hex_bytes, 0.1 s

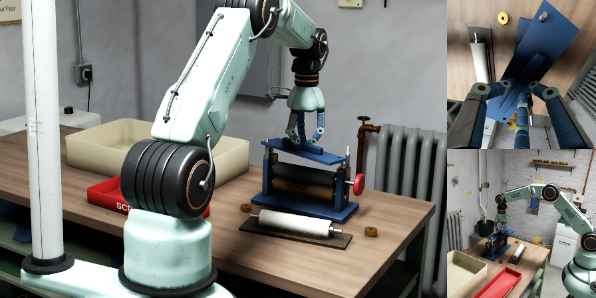R 201 457 1490, 0 100 -1, 76 1 65, 6, tips 0 -19 146, 4 5 145, -5 5 144. Base. Camera 638, 0 30 95, 100 0 0

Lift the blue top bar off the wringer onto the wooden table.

8028047AD800800800AB9800800800800800800800800800800800800
